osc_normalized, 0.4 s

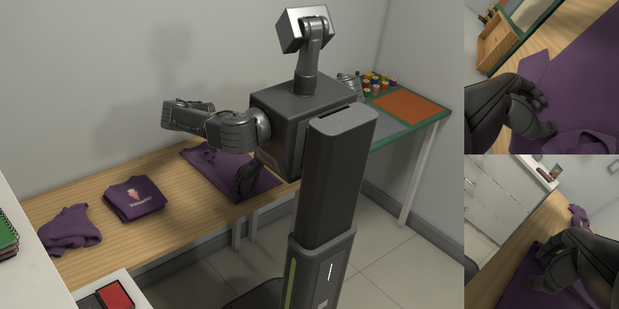R 246 20 29, 0 13 -99, 0 99 13, 29, tips 13 19 104, 18 61 106, 4 60 105, -11 61 102, -23 63 92. L 510 -45 28, -1 16 -99, -1 99 16, 30, tips 12 -18 104, 18 -61 105, 4 -61 105, -10 -61 102, -23 -62 92. Base. Camera -800 892 1181, 64 -49 -59, -59 -81 3

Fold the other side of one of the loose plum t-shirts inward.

[0.025, -0.093, 0.172, -0.097, 0.003, -0.019, 0.26, 0.000, 0.000, 0.000, 0.000, 0.000, 0.000, 0.000, 0.000, 0.000, 0.000, 0.000, 0.000, 0.000, 0.000, 0.000, -0.033, -0.059, 0.181, -0.134, -0.005, 0.061, 0.24, 0.000, 0.000, 0.000, 0.000, 0.000, 0.000, 0.000, 0.000, 0.000, 0.000, 0.000, 0.000, 0.000, 0.000, 0.000, 0.000, 0.000, 0.000]
